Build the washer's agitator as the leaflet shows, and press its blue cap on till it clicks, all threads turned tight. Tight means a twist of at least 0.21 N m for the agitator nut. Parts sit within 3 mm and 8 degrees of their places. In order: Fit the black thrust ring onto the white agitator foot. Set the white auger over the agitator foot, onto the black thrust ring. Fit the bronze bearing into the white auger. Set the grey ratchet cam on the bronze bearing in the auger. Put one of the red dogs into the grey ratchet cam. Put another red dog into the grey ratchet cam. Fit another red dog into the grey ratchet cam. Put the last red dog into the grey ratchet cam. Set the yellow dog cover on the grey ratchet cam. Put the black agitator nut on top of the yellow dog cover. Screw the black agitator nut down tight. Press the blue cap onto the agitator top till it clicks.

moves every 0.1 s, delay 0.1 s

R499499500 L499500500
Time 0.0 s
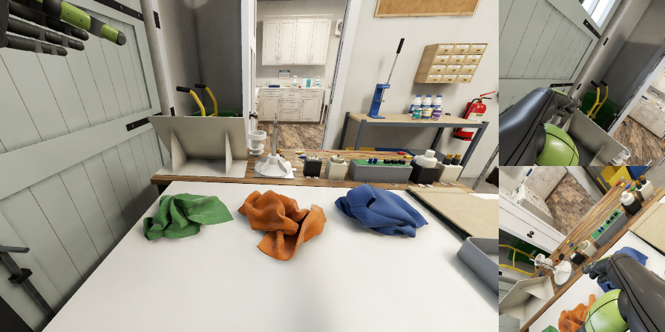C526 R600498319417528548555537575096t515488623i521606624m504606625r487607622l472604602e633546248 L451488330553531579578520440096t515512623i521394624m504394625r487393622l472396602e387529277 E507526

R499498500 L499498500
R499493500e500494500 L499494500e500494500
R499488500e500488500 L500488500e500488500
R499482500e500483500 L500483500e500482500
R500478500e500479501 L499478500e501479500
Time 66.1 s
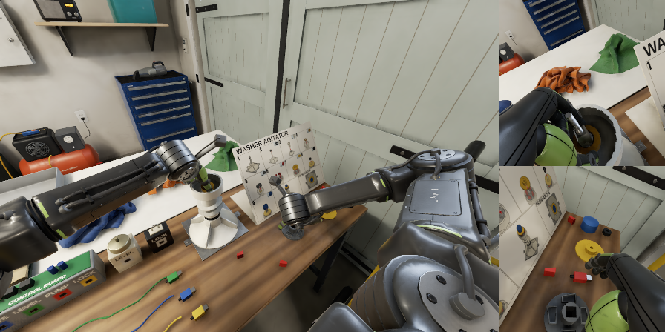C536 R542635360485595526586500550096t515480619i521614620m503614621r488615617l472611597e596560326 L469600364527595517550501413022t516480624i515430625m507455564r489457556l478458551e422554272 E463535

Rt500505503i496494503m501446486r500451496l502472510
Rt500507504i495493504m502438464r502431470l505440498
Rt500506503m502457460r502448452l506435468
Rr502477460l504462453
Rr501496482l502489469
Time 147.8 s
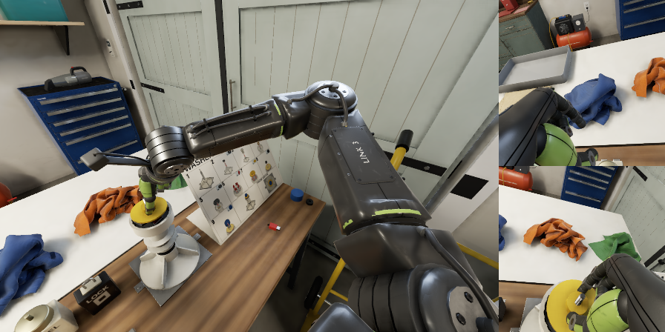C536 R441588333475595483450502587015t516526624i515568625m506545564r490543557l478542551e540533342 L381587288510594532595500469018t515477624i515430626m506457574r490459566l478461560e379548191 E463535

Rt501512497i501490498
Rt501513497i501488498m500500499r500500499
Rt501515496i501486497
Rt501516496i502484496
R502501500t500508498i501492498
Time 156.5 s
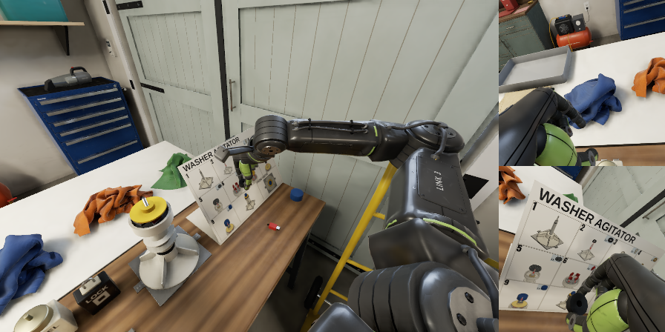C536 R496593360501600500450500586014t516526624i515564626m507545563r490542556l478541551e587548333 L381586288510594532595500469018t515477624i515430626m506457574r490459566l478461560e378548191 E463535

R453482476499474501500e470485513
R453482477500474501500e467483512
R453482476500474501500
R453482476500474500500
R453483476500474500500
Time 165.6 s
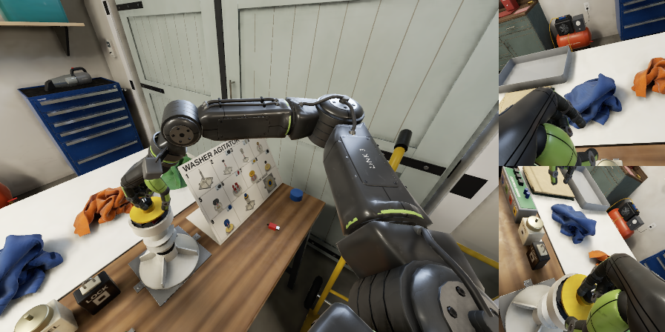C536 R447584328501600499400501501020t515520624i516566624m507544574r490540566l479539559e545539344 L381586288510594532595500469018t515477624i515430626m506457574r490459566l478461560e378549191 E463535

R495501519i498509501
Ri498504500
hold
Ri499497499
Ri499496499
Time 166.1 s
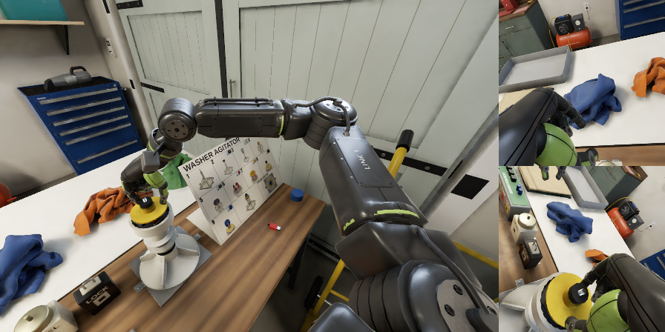C536 R444585333501600499400501501027t515521624i515580626m507544574r490540566l479539559e543541344 L381587288510594532595500469018t515477624i515430626m506457574r490459566l478461560e379548191 E463535

Ri500494499
Ri501493500
Ri501492500
R502499501i501492500
R502499509i501491499
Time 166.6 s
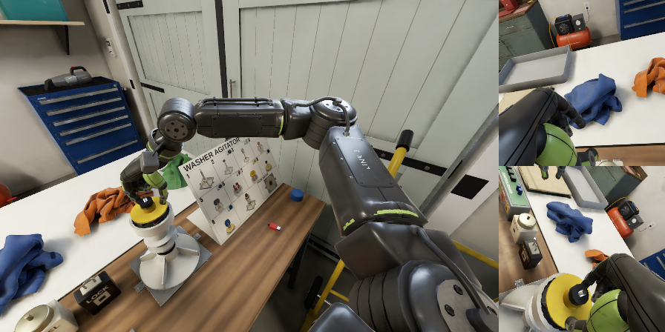C536 R444585333501600499400501501026t515521624i514578626m507544574r490540566l479539559e543541344 L381587288510594532595500469018t515477624i515430626m506457574r490459566l478461560e379548191 E463535

R501499517500500501500
R493500511i501492499
R484500497i501497500
R482499482i500503500
R488499475e485492497
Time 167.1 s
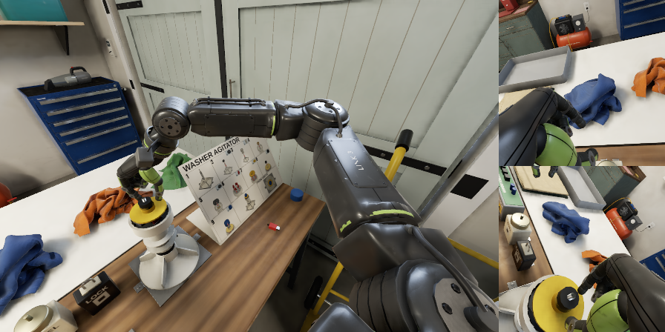C536 R439585335501600499400501501021t515521624i516569625m507544574r490540566l479539559e539542344 L381587288510594532595500469018t515477624i515430626m506457574r490459566l478461560e378548191 E463535

R501499478
R512499485t505506500i500502500
R519498502t504506500
R521499517t501502500
R513500524t499500500
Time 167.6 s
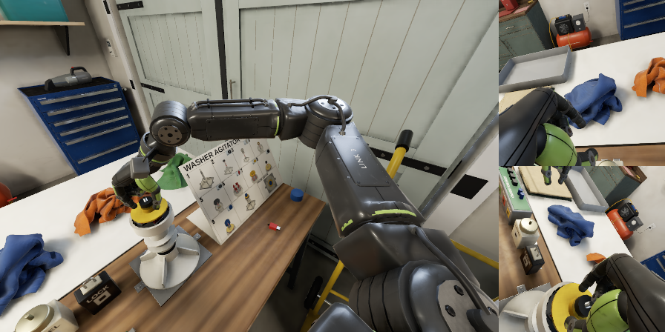C536 R443585331500600500400500501023t516521624i515574625m507544574r490540566l479539559e541540344 L381587288510594532595500469018t515477624i515430626m506457574r490459566l478461560e379549191 E463535

R503500523t499499500i500497500
R491499512i500493500
R482499496i500497500
R482499481i500499500e478492497
R488499474i500501500
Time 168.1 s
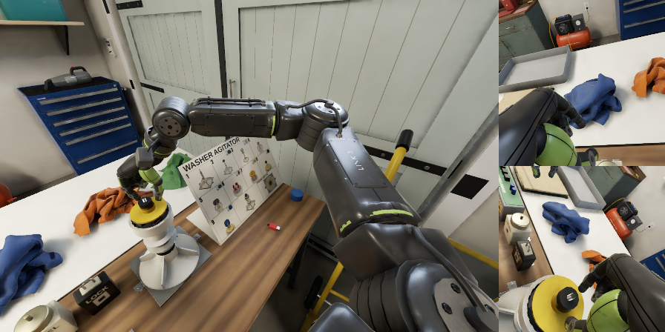C536 R439585335501600499400501501023t515521624i515572625m507544574r490540566l479539559e540542344 L381587288510594532595500469018t515477624i515430626m506457574r490459566l478461560e378549191 E463535

R501498478
R512499486t505506500
R519499503t504506500
R521499517t501502500
R513499524t499500500
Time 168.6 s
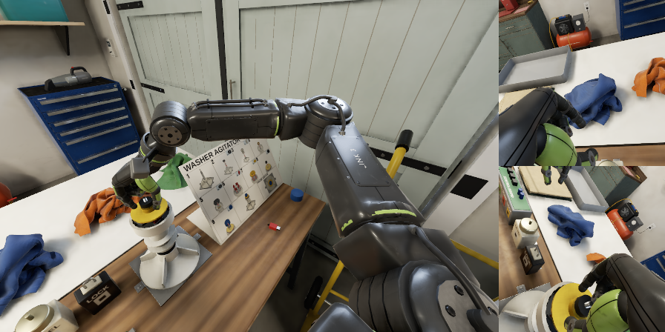C536 R442585331500600500400500501023t516521625i515574625m507544574r490540566l479539559e541540344 L381587288510594532595500469018t515477624i515430626m506457574r490459566l478461560e379549191 E463535

R503500524
R491500512i499494500
R482499496i500497500
R482499481i500499500e479492497
R488499474501500500500
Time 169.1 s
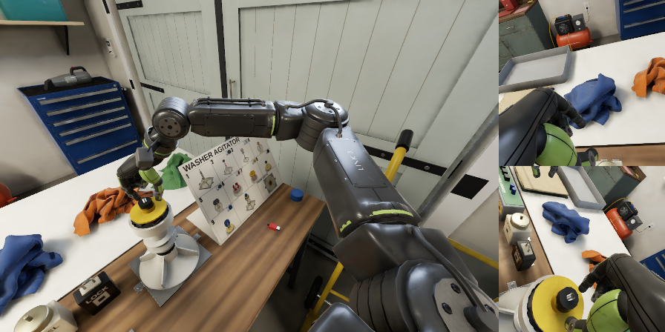C536 R439585336501600499400501501023t515521625i515573626m507544574r490540566l479539559e539542344 L381587288510594532595500469018t515477624i515430626m506457574r490459566l478461560e378549191 E463535

R501498477
R512499485t505506500
R519499503t504506499
R521499518t501502500
R513499524
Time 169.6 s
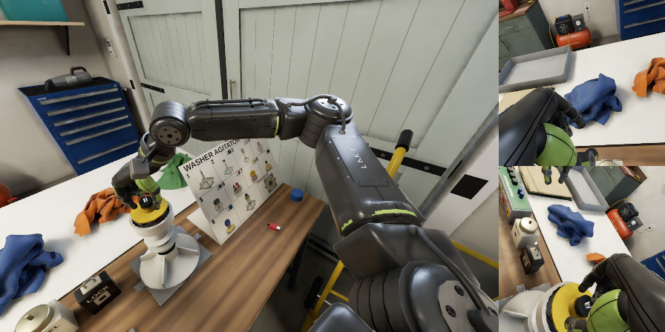C536 R442585331501600500400501501023t516521624i515573626m507544574r490540566l479539559e541539344 L381587288510594532595500469018t515477624i515430626m506457574r490459566l478461560e379549191 E463535

R503500524t499499500
R491500512i500494499
R482499496i500498500
R482499481e479492497
R488499474
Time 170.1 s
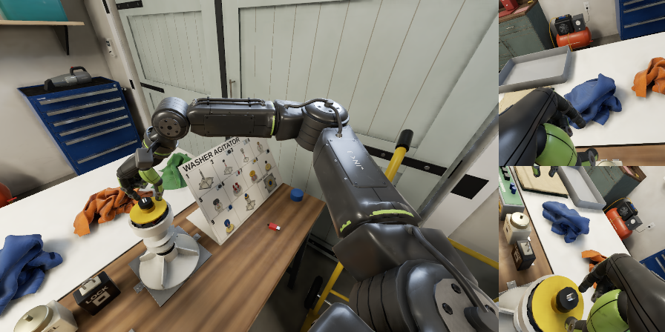C536 R439586335501600499400501501023t515520624i515573625m507544574r490540566l479539559e539542344 L381587288510594532595500469018t515477624i515430626m506457574r490459566l478461560e378548191 E463535

R501498477
R512498485t505507500
R519499503t504507500
R520499516t501502500
R508500514
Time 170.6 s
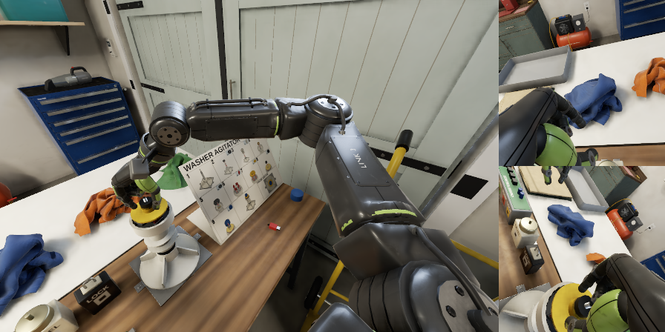C536 R442585331501600500400501501022t516521624i515573626m507544574r490540566l479539559e541539344 L381587288510594532595500469018t515477624i515430626m506457574r490459566l478461560e379549191 E463535

R494500506i500498499
R492499501t500499500i500496499
hold
hold
hold
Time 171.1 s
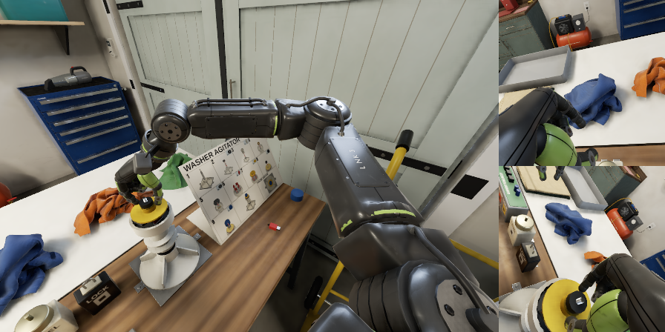C536 R441585333501600500400501501023t515521624i515573625m507544574r490540566l479539559e541540344 L381587288510594532595500469018t515477624i515430626m506457574r490459566l478461560e379549191 E463535

R501499499
hold
Rt500505500i500496500
hold
Ri500496500
Rt500504500i500496500
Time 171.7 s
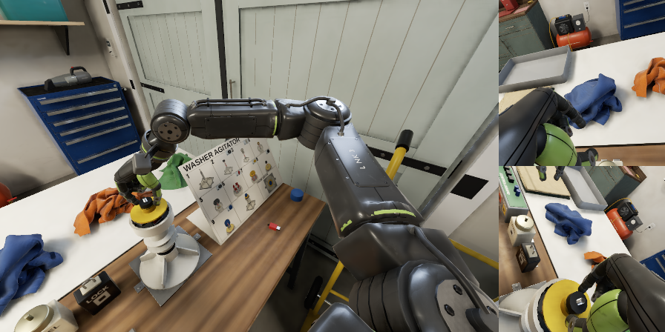C536 R441585333501600500400501501018t515524624i515570625m507544574r490540566l479539559e540540344 L381587288510594532595500469018t515477624i515430626m506457574r490459566l478461560e379549191 E463535

Rt500504500i500496500
Rt500504500i500496500
Rt500507498i501493498m500500499l500500499
Rt501516495i502484495m500500497r500500497l500500497
Rt502524492i503477492l501500497
Rt502523492i503478492m500500497r500500497
R502499500500504500500t503524492i504478492m500500497r500500497l501501498
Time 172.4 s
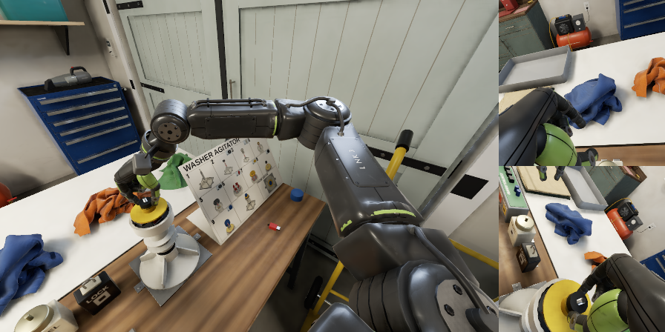C536 R441586333501600500400501501012t515528624i515566625m507544571r490540563l479539557e540540344 L381587288510594532595500469018t515477624i515430626m506457574r490459566l478461560e379549191 E463535

R502498500500511500500m500500497l501501498
R501498500500517500500t502523492m500500497r500500497l500500498e499488497
R501499499500519500500m500500497r500501497l500500498
R501498499500519500500
R501498499500519500500t503523492m500500497r500501498l500501498
